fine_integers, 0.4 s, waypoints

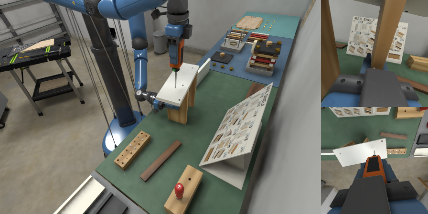R 559 242 1251, -3 -2 -100, 69 -73 -1, 46. L 511 272 947, 72 69 -2, 69 -72 -6, 22. Base. Camera 1080 3 1557, -68 21 -70, 35 93 -7
55875,24223,125145,29147,11621,-516,4609,51083,27217,94703,-17921,-6576,-17179,2217,0,0,0

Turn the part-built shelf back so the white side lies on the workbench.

62036,14562,125854,29924,9019,-1091,3674,50167,27948,95361,-17533,-1961,-13932,0,10,-3,1
